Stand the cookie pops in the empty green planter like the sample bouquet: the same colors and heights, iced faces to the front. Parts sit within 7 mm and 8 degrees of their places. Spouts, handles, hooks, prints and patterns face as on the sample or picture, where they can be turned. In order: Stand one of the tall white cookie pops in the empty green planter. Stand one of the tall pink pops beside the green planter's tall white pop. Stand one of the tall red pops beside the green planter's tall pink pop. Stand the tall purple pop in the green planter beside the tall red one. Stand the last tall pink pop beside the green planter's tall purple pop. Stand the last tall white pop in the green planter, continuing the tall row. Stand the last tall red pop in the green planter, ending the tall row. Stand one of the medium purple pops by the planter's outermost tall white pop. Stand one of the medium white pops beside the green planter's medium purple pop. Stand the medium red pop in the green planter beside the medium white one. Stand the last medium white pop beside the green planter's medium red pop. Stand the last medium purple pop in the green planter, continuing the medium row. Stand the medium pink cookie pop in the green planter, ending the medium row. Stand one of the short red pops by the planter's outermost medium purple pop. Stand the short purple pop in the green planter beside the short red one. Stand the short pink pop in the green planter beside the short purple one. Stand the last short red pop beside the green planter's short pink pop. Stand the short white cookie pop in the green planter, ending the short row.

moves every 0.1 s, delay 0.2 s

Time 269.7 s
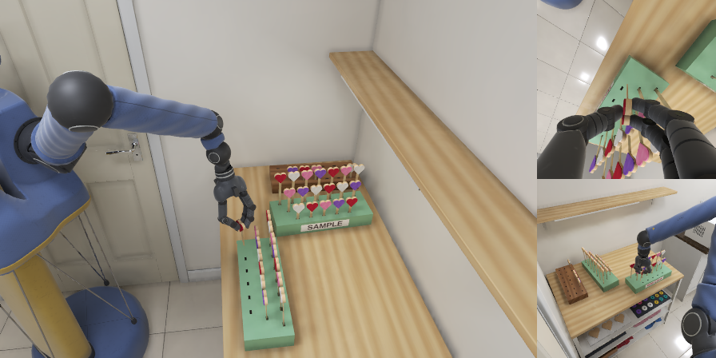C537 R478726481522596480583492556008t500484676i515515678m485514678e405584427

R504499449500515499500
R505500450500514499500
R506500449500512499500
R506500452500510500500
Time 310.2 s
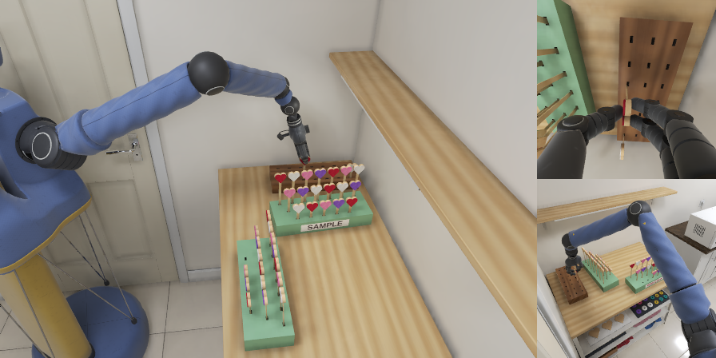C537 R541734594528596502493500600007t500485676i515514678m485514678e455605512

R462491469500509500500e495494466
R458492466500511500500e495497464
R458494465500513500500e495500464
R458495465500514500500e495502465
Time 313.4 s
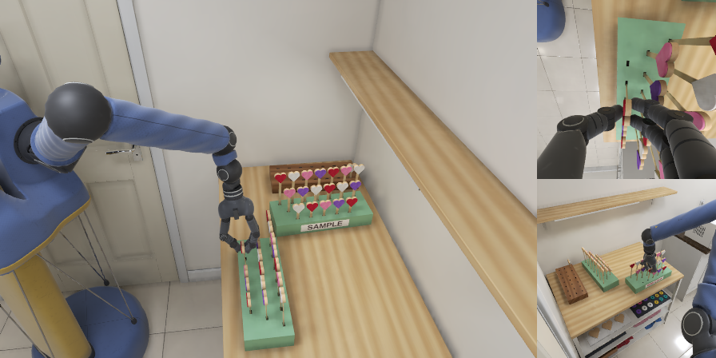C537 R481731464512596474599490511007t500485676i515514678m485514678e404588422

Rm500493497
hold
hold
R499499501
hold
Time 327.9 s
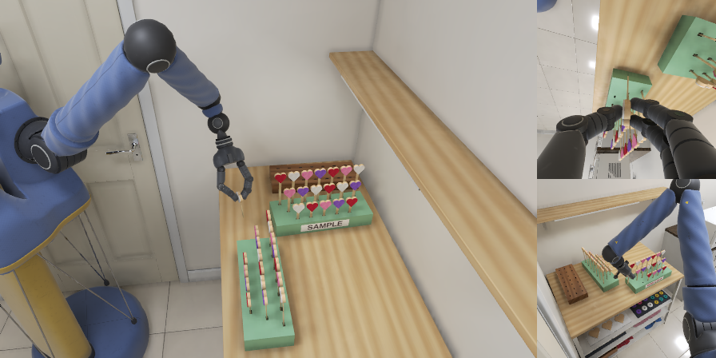C537 R475721512525585454594490532008t500484676i515514678m485514678e428574475

R504509456500507500500
R504509461499506500500
R504509468499504499500
R504509477500503499500e501506492
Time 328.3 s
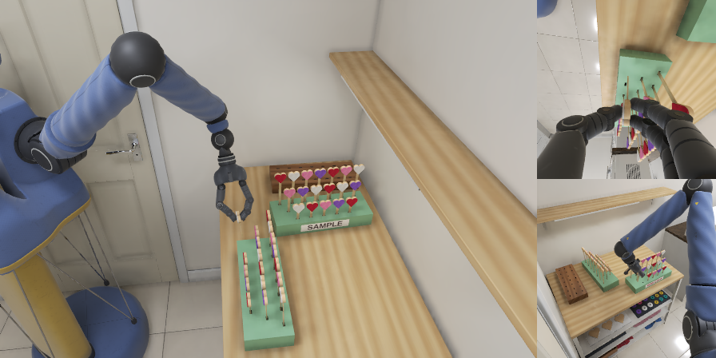C537 R476725491518586451598490519007t500484676i515514678m485514678e424577462

R503509483
R501507489500502499500
R500505495
R499502498
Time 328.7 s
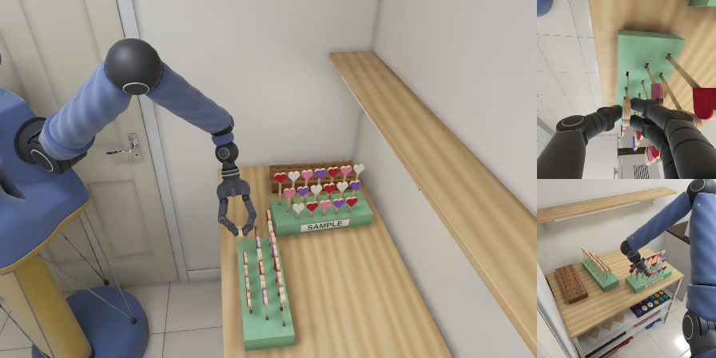C537 R478730479516585450599490514007t500484676i515514678m485514678e424579457

hold
hold
hold
hold
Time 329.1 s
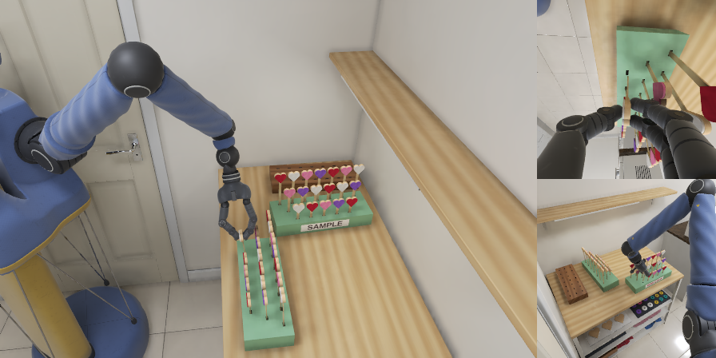C537 R479732478516585450599489512007t500484676i515514678m485514678e425580457

hold
R499500500
hold
hold
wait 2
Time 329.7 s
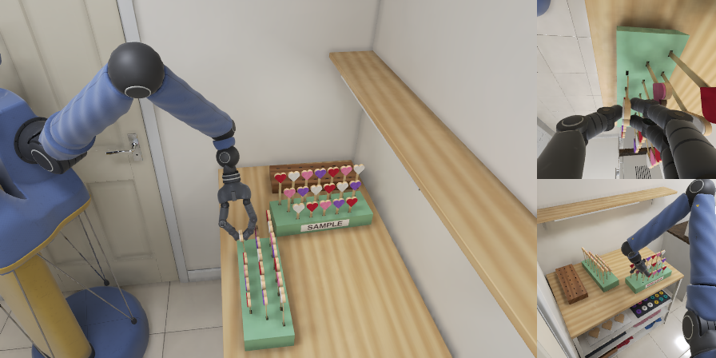C537 R479732478516585450599489512007t500484676i515514678m485514678e425580457

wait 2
R498503500
R497508500
R498509500
R499507500500499499500
R498507499500496495500
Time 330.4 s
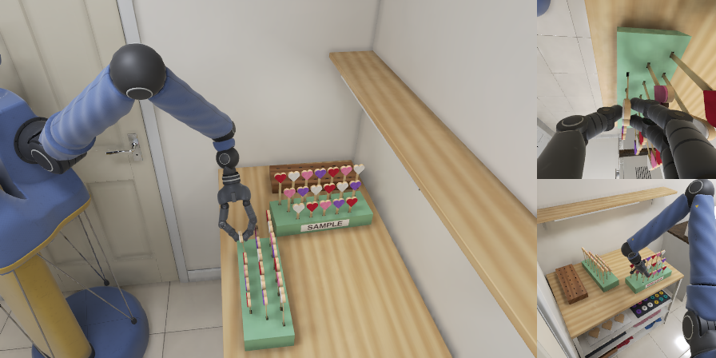C537 R478734478516585450599489512007t500484676i515514678m485514678e426581457

R497507499500493491500
R498507501501491489500
R499509501501491490500
R499510500500492491500
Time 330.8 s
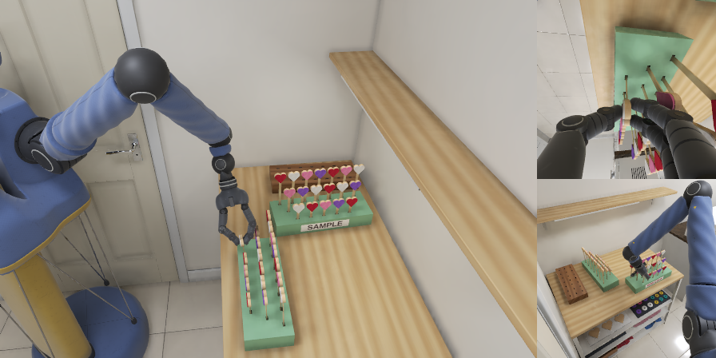C537 R479738478524584451597482518007t500484676i515514678m485515678e427583456

R500511500501493491500
R499513500501494492500
R498511500501496493500
R498506500
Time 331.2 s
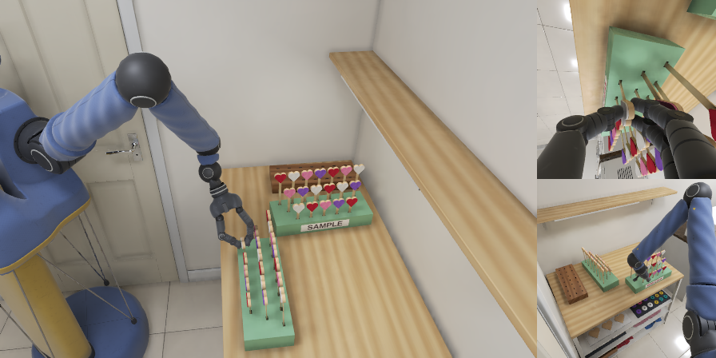C537 R479743478542579456590469529007t500485675i515515678m485515678e429586455

R498501500500499498500
R498499500500499499500
hold
Rt500503499i500493497m500493497
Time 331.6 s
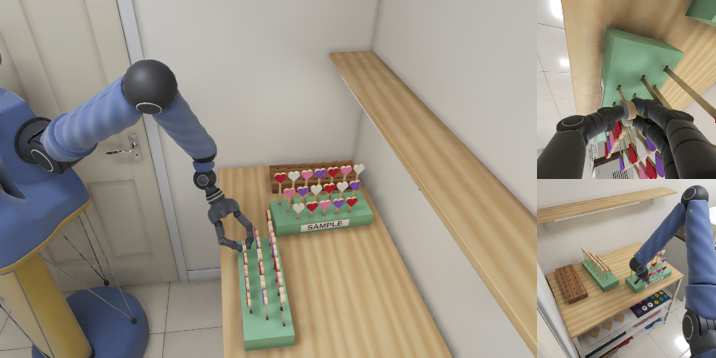C537 R480746478548577458587463533008t500486675i515515678m485517679e431589455

R498498499t500501500i500497499m500498499
R498497499t500499500i500501500m500501500
R498494500t500498500i500502500m500502500
R498490500t500496500i500503500m500503500
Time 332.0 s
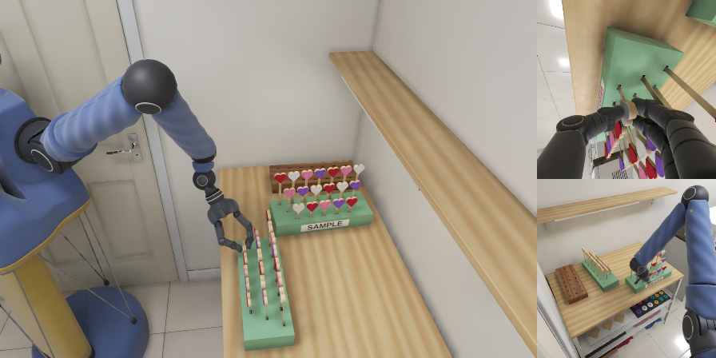C537 R479746478548577458587463533009t500486675i515516679m485517679e431589455

R498481500m500503500
R498472500t500497500i500503500m500503500e481480497
R497462500t500497500i500503499
R494455499t500497501m500501499
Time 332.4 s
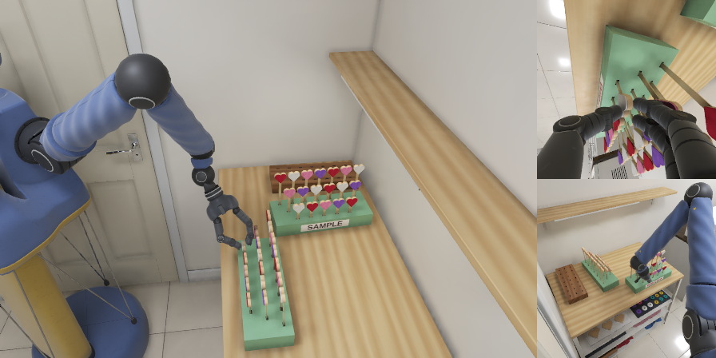C537 R479741478548577458587463533016t500482675i515519679m485521679e428585454

R488451498t500497501
R483449498t500494501i500504500m500504499
R481451498t500487501i500511500m500511500
R482456498
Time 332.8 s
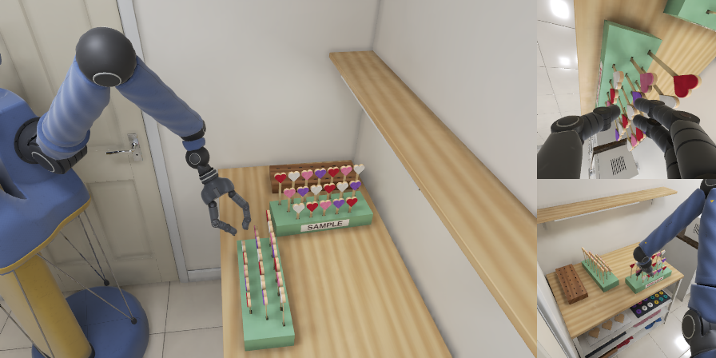C537 R476721478549577458587463533021t500478676i515522678m485522678e412571452

R484464498e469494477
R488471499e482512464
R492481498e493516469
R495488499e499512481
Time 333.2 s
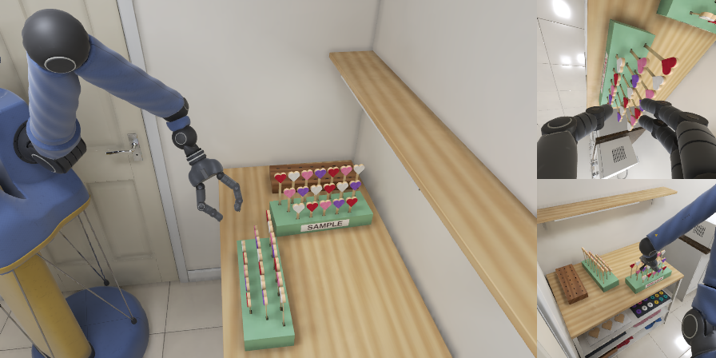C537 R468703478549577458587463533044t500466677i515532678m485532678e393561445

R497494500e503508492
hold
hold
hold
